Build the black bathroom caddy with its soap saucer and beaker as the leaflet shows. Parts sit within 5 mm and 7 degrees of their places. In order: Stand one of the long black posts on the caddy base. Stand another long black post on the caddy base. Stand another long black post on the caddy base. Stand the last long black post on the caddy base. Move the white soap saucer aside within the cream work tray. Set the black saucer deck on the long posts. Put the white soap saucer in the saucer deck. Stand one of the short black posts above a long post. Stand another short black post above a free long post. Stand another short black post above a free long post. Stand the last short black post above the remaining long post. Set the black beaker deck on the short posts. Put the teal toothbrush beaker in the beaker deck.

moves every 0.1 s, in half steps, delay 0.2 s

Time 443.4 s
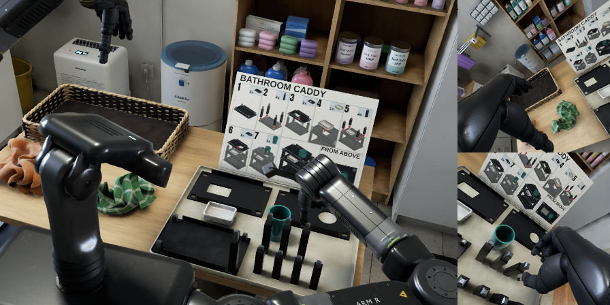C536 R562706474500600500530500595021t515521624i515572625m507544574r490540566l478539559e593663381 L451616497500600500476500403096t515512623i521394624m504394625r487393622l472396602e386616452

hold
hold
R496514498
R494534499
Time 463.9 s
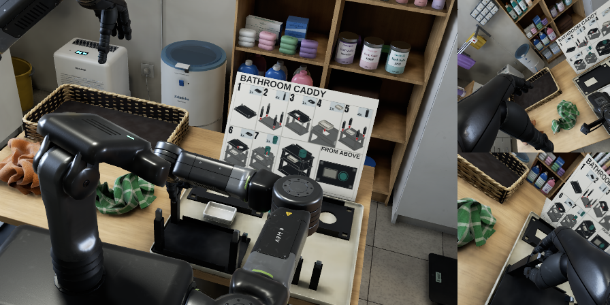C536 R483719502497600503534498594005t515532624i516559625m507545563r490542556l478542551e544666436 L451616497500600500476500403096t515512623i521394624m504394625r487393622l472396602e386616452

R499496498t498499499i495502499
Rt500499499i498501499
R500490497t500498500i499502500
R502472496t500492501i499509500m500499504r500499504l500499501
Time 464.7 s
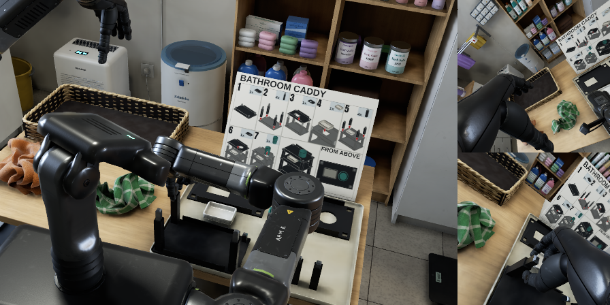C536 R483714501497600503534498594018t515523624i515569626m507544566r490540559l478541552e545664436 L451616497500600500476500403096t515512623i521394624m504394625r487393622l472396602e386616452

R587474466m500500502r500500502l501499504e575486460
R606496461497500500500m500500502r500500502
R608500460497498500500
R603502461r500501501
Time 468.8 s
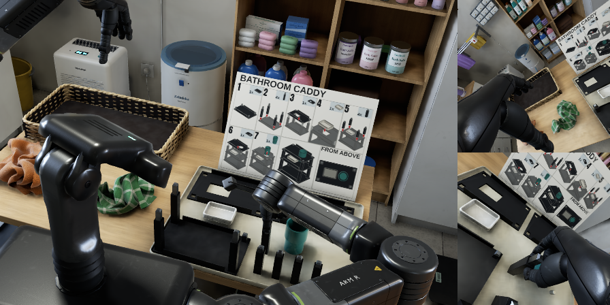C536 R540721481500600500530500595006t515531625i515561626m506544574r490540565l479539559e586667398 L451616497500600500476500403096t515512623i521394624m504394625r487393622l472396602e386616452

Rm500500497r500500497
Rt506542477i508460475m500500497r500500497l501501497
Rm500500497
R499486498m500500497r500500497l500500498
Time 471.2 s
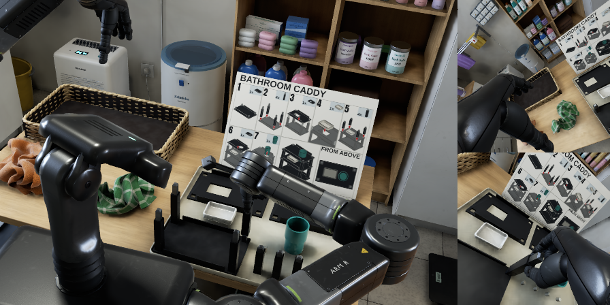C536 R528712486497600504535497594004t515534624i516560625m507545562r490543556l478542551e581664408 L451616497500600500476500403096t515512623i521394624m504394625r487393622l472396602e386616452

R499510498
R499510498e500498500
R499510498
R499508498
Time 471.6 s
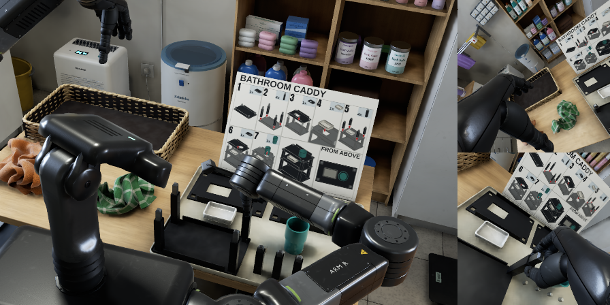C536 R528715486497600504535497594004t515534624i516560625m507545562r490543556l478542551e581665408 L451616497500600500476500403096t515512623i521394624m504394625r487393622l472396602e386616452

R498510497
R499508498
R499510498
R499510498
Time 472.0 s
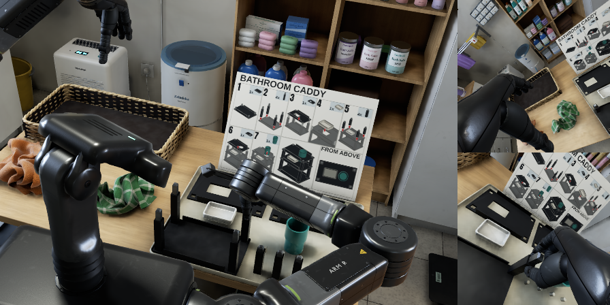C536 R528717486497600504535497594004t515534624i516560625m507545562r490543556l478542551e580665408 L451616497500600500476500403096t515512623i521394624m504394625r487393622l472396602e386616452

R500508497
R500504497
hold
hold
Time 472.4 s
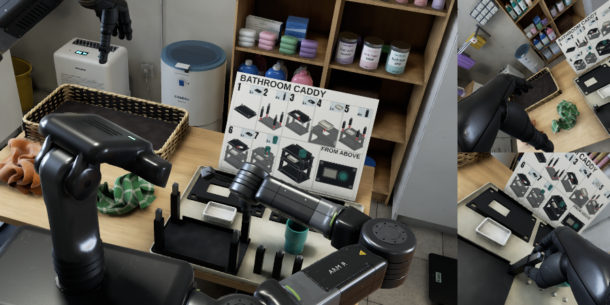C536 R528719486497600504535497594004t515534624i516561625m507545562r490543556l478542551e580666408 L451616497500600500476500403096t515512623i521394624m504394625r487393622l472396602e386616452

R499500498t506535483i508461478
Rt503517494i503481493
R499498498t500500499i500501500
Rt500499500
R500496497t500499500i500502500
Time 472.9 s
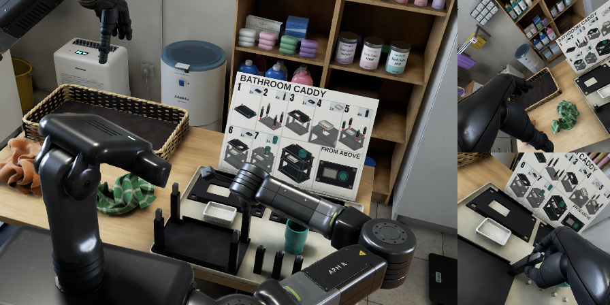C536 R528719486497600504535497594005t515533624i516561626m507545562r490543556l478542551e580666408 L451616497500600500476500403096t515512623i521394624m504394625r487393622l472396602e386616452

R500490497t500499500i500501500
R499472498t500497500i500503500
R498452497500498500500t500491500i499509499m500499505r500500503l500498504
R499440498500490500500t500487500i499513499m500498507r500499504l500499503
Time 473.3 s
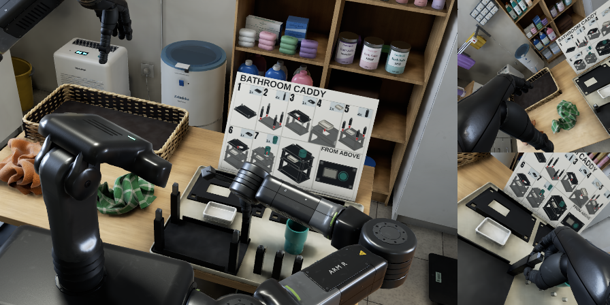C536 R528718486498600504535497594009t515531624i516564626m507545562r490543556l478542551e580666408 L451616497500600500476500403096t515512623i521394624m504394625r487393622l472396602e386616452

R499440498500482500500t500484500i499516500m500498507r500498507l501498506
R497454502500472500500t500483500i500516500m500500506l501500503
R495468506500466500500t500482500i500517500m500500505r500501503l500500503e505484491
R493478510499462498500t500482500i500517500r500500502l500500502e504486495
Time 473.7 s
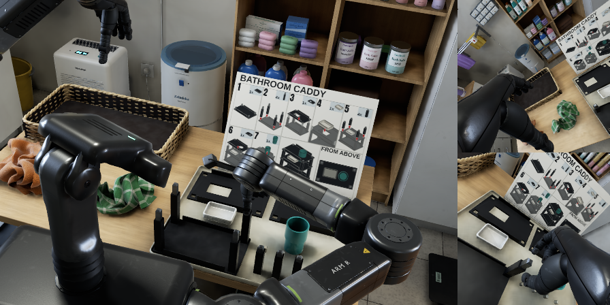C536 R528707486497600504526497596031t515515624i515580625m507543570r490541562l478540556e582661406 L451616497500600500476500403096t515512623i521394624m504394625r487393622l472396602e386616452

R490482513499462498500t500486500i500513500r500500502e504488495
R487488515500462500500e500500500
R486490518500462500500r500499501l501500501e496502505
R485498517499460498500e493504510
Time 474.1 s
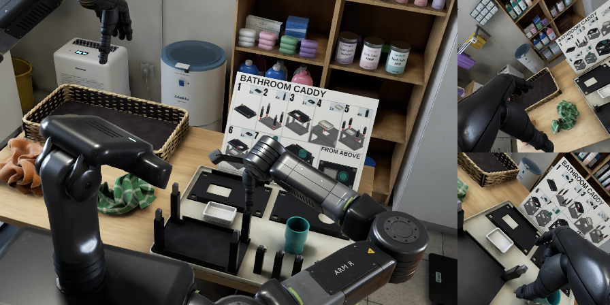C536 R526703488497600502500498600063t515494624i515601625m507543574r490541565l478540558e582659405 L451616497500600500476500403096t515512623i521394624m504394625r487393622l472396602e386616452

R486496518502462499500
R485498517502462499500
R485500517500462500500
R485498517499462498500
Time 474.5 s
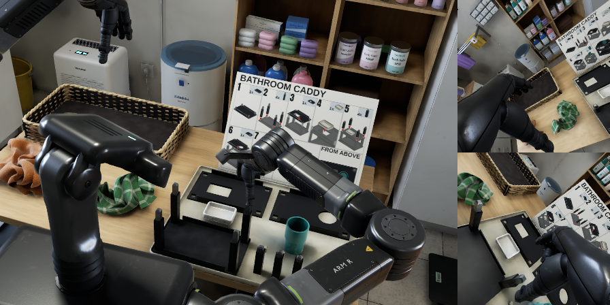C536 R524702492497600501473498596064t515492624i515600625m507543574r490540566l479540559e581660408 L451616497500600500476500403096t515512623i521394624m504394625r487393622l472396602e386616452

R486498518500462500500
R486500518502462499500
R485504517502462499500
R485502517500462497500
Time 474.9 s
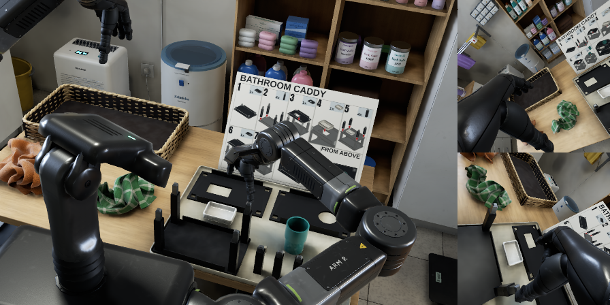C536 R521703496497600500449499586064t515492624i515600625m507543574r490540566l479540559e578662412 L451616497500600500476500403096t515512623i521394624m504394625r487393622l472396602e386616452

R487504515499462498500
R488504517500460500500
R487506515502462499500
R487508515502462499500
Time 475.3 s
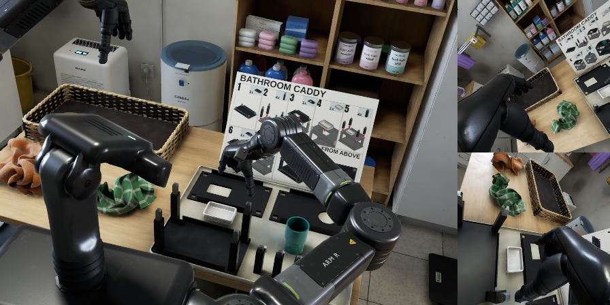C536 R518704500499600499430499571064t515492624i515600625m507543574r490540566l479540559e574664416 L451616497500600500476500403096t515512623i521394624m504394625r487393622l472396602e386616452

R488510514502462499500e463504534
R488510514500462497500
R488512514500464497500
R483526521502472499500
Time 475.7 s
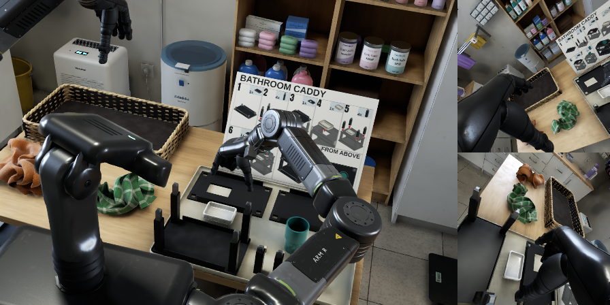C536 R516706504499600499412499547064t515493624i515600625m507543574r490540566l479540559e565666424 L451616497500600500476500403096t515512623i521394624m504394625r487393622l472396602e386616452

R481546525502482499500
R481560522
R488566517
R495566509
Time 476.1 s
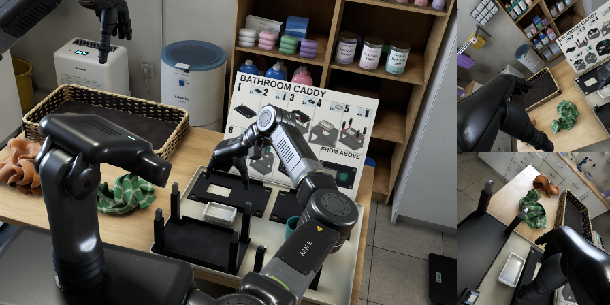C536 R512713508500600500405500531064t515493624i515600625m507543574r490540566l479540559e555670431 L451616497500600500476500403096t515512623i521394624m504394625r487393622l472396602e386616452

R498564501
R499558498
R500546497e491518502
R500526497
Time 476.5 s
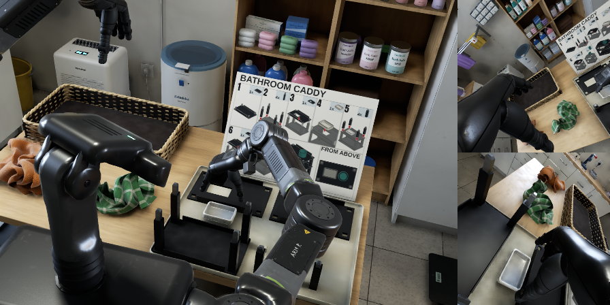C536 R511727510500600500405500531064t515493624i515600625m507543574r490540566l479540559e552677431 L451616497500600500476500403096t515512623i521394624m504394625r487393622l472396602e386616452

hold
hold
hold
hold
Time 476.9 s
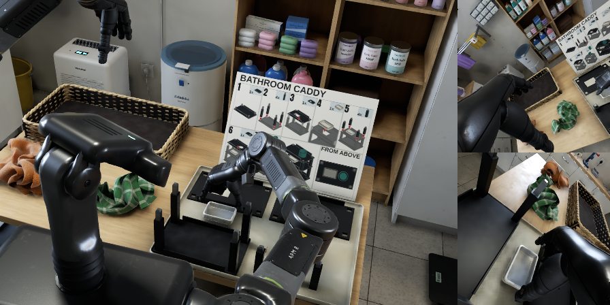C536 R511732510500600500405500531064t515493624i515600625m507543574r490540566l479540559e552678431 L451616497500600500476500403096t515512623i521394624m504394625r487393622l472396602e386616452

hold
hold
R502498499
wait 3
R499514496
R499530496
R499540496
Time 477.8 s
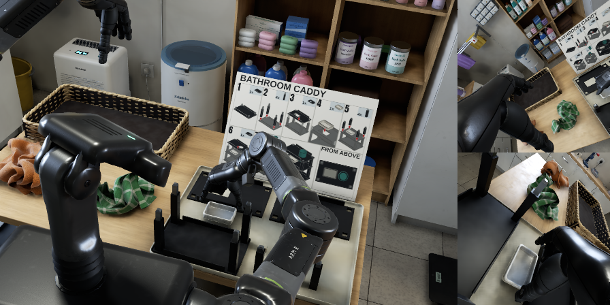C536 R511733510500600500405500531064t515493624i515600625m507543574r490540566l479540559e551679431 L451616497500600500476500403096t515512623i521394624m504394625r487393622l472396602e386616452

R499534498501500502500
R499520498
hold
R500498497
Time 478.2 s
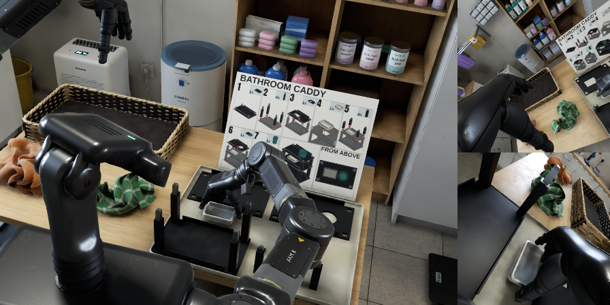C536 R511740510500600500405500531064t515493624i515600625m507543574r490540566l479540559e550683431 L451616497500600500476500403096t515512623i521394624m504394625r487393622l472396602e386616452

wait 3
Rt500503500i500499500
Rt500509500i500494500
Rt500511500i500491500
Rt500505500i500506499
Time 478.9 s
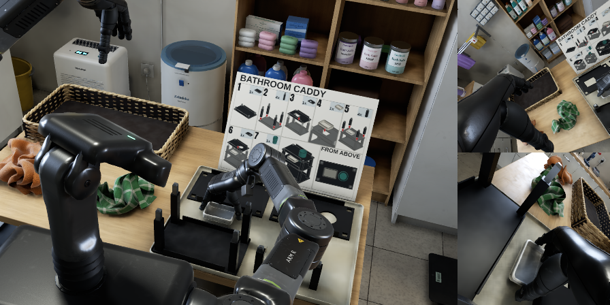C536 R511740510500600500405500531058t515497624i515596627m507543574r490540566l479540559e550683431 L451616497500600500476500403096t515512623i521394624m504394625r487393622l472396602e386616452

Rt500504501i500501500
Rt500509502i500492502m500500497r500500497l500500498
Rt501516501i501483503
Ri501486502m500500497r500500497l501500497
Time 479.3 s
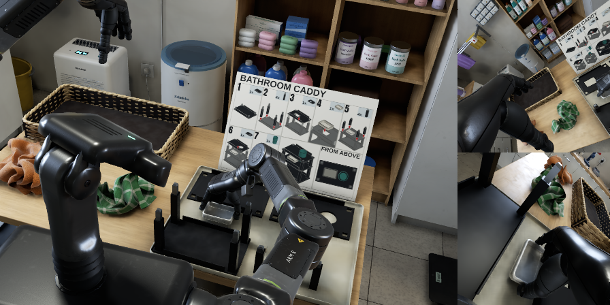C536 R511740510500600500405500531054t515501625i515597626m507543573r490540565l479540559e550683431 L451616497500600500476500403096t515512623i521394624m504394625r487393622l472396602e386616452

Rt501517501m500500497r500500497
Rt501516500m500500497l501501498
R500496497m500500497r500500497l500500498
R498480497i500488502m500500497l500500498
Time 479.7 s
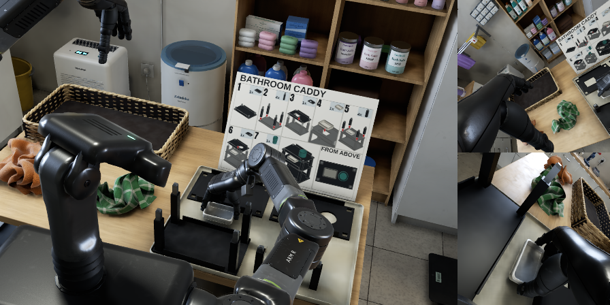C536 R511740510500600500405500531052t515502625i516595627m507543569r490540562l479540556e550683431 L451616497500600500476500403096t515512623i521394624m504394625r487393622l472396602e386616452

R496462498m500500497r500501497l500500498
R480450503
R461454508i500486502m500501497r500501498l500501498
R441476512
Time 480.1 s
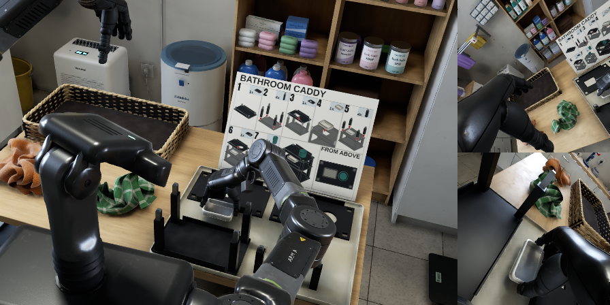C536 R511736510500600500405500531052t515502625i515596627m507543566r490540558l479540553e551681431 L451616497500600500476500403096t515512623i521394624m504394625r487393622l472396602e386616452

R437502516
R451522512m500501499r500501499l500501499
R475528504e473506511
R496518498
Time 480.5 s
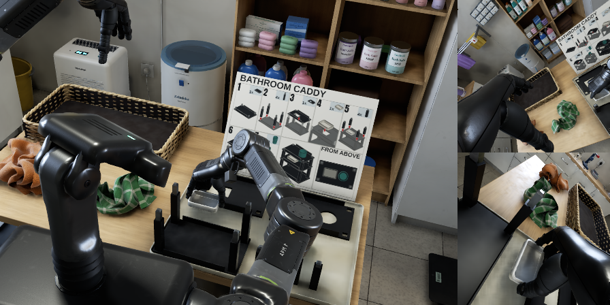C536 R499734514500600500405500531053t515502625i515596627m507545563r490541557l478541551e542680435 L451616497500600500476500403096t515512623i521394624m504394625r487393622l472396602e386616452

Rr499502499
hold
hold
hold
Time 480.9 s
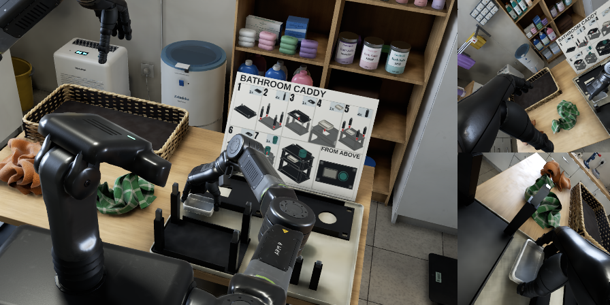C536 R498736514500600500405500531053t515502625i515595627m507545563r490543556l478542551e542680435 L451616497500600500476500403096t515512623i521394624m504394625r487393622l472396602e386616452

R500500497
R502504499499502498500
R503508498
R502510499499502498500
R500510497
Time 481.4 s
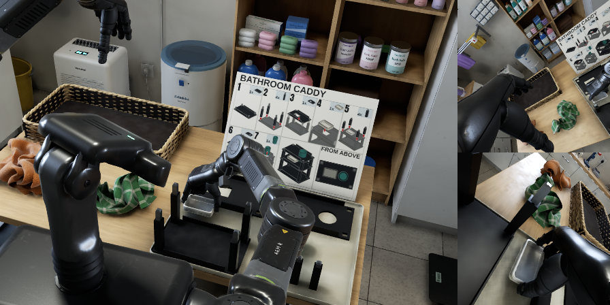C536 R498738514501600500405501532053t515502625i515595627m507545563r489543556l478542551e541680435 L451616497500600500476500403096t515512623i521394624m504394625r487393622l472396602e386616452

R500508497
R500510497
R500506497
R500502497
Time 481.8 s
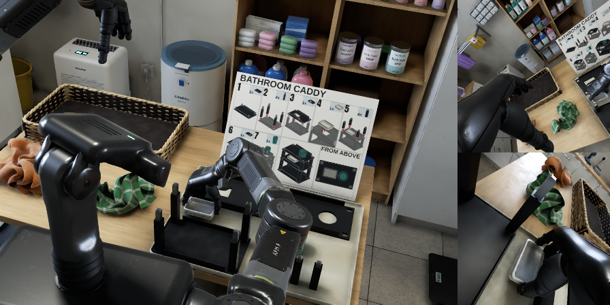C536 R498740514501600499405501532053t515502625i515595627m507545563r489543556l478542551e540681435 L451616497500600500476500403096t515512623i521394624m504394625r487393622l472396602e386616452

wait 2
Rt500508501i500494501
R500500497t500501500i500499500
R500498497t500499500i500501500
R500496497t500499500i500501500
Rt500498500i500502500
R500492497
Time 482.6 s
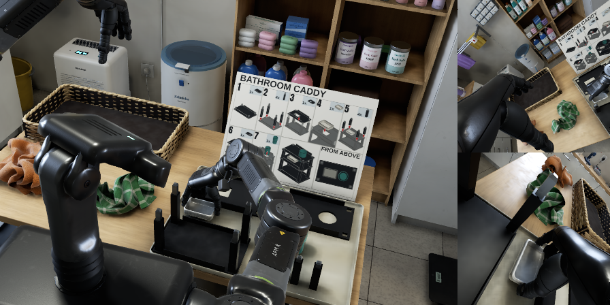C536 R498740514501600499405501532057t515500625i515597626m507545563r489543556l478542551e540682435 L451616497500600500476500403096t515512623i521394624m504394625r487393622l472396602e386616452

R500474497500502500500
R502458499500506500500
R503460498500518500500t500498500m500499502r500499501l500499501
R503474498500528500500t500495500i500503499m500499505r500499502l500500503
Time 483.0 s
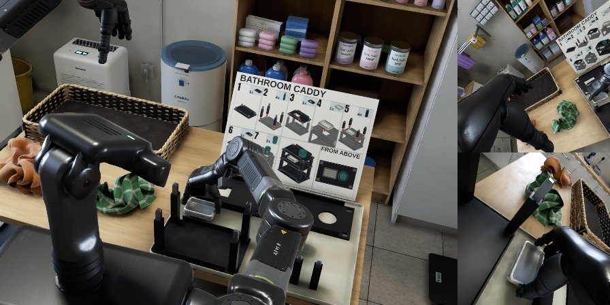C536 R498736514501600499406501534058t515498625i515597626m507545563r489543556l478542551e542680435 L451616497500600500476500403096t515512623i521394624m504394625r487393622l472396602e386616452

R506480498500536500500t500495500m500500506r500498506l500499503
R507482500501538502500i500504499m500500506r500499504l501498506
R510484500501540502500m500500506r500499507l501499503e536480488
R511486501501538502500i500504499m500499505l500500503
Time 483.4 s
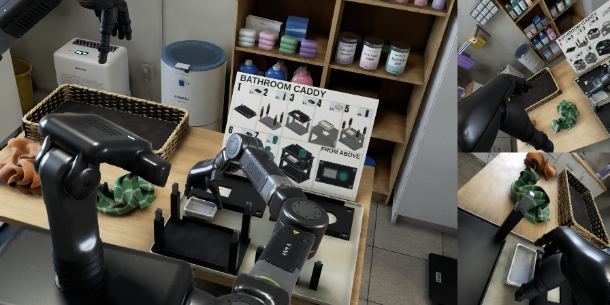C536 R499732514501600499416501554063t515493625i515597626m507544569r490541561l478540555e550678432 L451616497500600500476500403096t515512623i521394624m504394625r487393622l472396602e386616452

R514488502500540500500r500499503l500500502
R514494502500540500500t500499500r500500502
R515496503500540500500
R517498502500538500500l501500501
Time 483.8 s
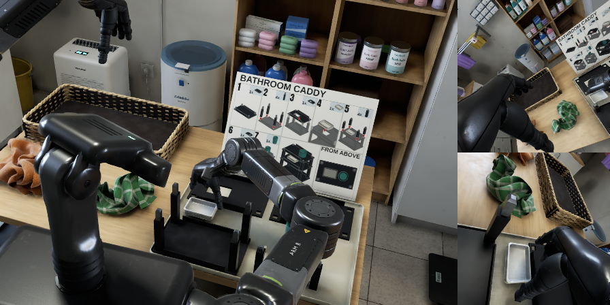C536 R502730515500600499434501575064t515493624i515601625m507543574r490540566l478540558e555673430 L451616497500600500476500403096t515512623i521394624m504394625r487393622l472396602e386616452

R518498504500538500500
R518498504501540502500l501499501
R515500503500540500500
R515498503500540500500e500482503
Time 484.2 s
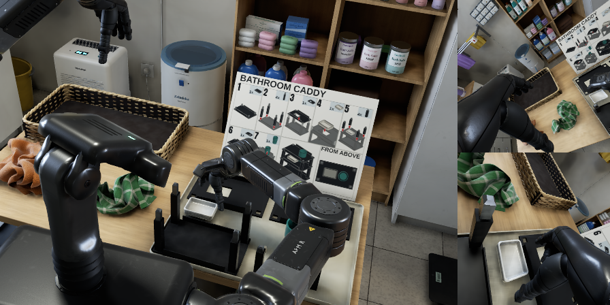C536 R505730516500600499457500590065t515492624i515601625m507543574r490540566l479539559e558671429 L451616497500600500476500403096t515512623i521394624m504394625r487393622l472396602e386616452

R515498503500540500500
R517498502500538500500
R517498502500538500500
R515498503500540500500
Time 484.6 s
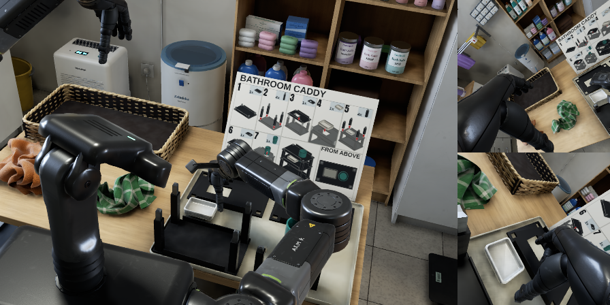C536 R509730517500600500483500599065t515492624i515601625m507543574r490540567l479539560e558668429 L451616497500600500476500403096t515512623i521394624m504394625r487393622l472396602e386616452

R515500503500540500500
R515500503500538500500
R517502502500538500500e483496511
R515506503502536499500
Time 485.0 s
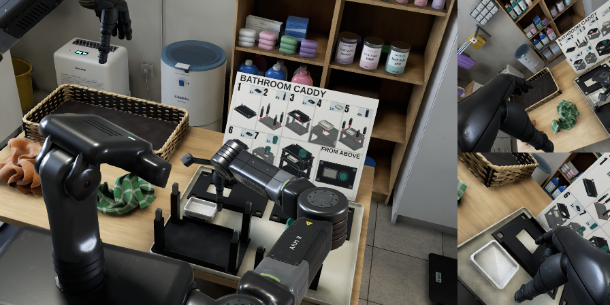C536 R512730518499600500507501600065t515492624i515601625m507543574r490540567l479539560e556668430 L451616497500600500476500403096t515512623i521394624m504394625r487393622l472396602e386616452

R514514502502528499500
R511522501499516498500
R507516500
hold
